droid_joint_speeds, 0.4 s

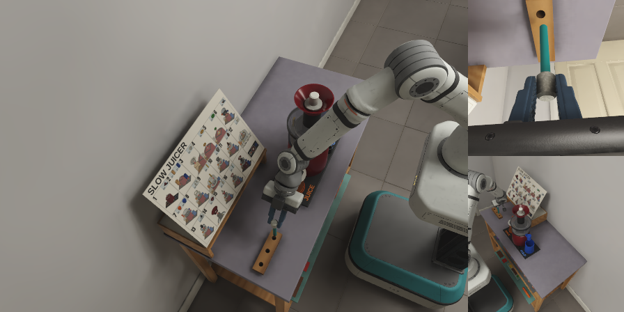R joints -34 42 102 61 29 -107, 519 420 162, 3 53 -85, -100 5 -1, 21. Torso joints 542. Camera 349 774 1177, 33 -43 -84, -89 -45 -12

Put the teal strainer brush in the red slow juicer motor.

[-0.01, -0.57, 0.40, -0.21, 0.02, 0.36, 0.87, 0.000]
